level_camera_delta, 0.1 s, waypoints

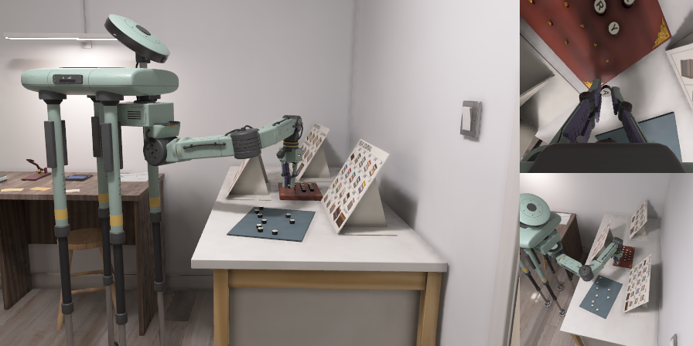R 128 387 1817, -1 100 0, 78 1 -62, 17. Base. Camera 462, 0 19 98, 100 -1 0

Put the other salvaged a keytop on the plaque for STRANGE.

R522505590500450499492 B500500500
